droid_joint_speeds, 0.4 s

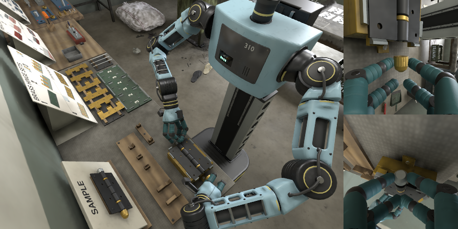R joints 27 43 -59 125 46 -53 -123, 384 10 880, 26 65 -71, -93 -1 -36, 15, tips 19 -15 130, 19 16 130, -19 5 126, -19 -5 126. L joints 56 39 -69 67 -77 113 -143, 387 223 865, -72 -26 -65, -67 -2 75, 17, tips 18 17 131, 19 -16 131, -19 -11 130, -19 12 130. Torso joints 715. Base. Camera 652 316 1565, -38 -49 -79, -79 61 1

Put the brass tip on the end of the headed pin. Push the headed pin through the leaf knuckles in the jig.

[-0.03, -0.07, 0.02, -0.01, -0.05, -0.05, 0.01, 1.00, 0.000, 0.000, 0.000, 0.000, 0.000, 0.000, 0.000, 0.000, 0.000, 0.000, 0.000, 0.000, 0.00, -0.04, 0.00, 0.01, 0.01, -0.02, 0.06, 0.99, 0.000, -0.013, -0.007, 0.000, 0.018, -0.008, 0.000, 0.019, -0.008, 0.000, -0.017, -0.009, -0.002, 0.000, 0.000, 0.000]
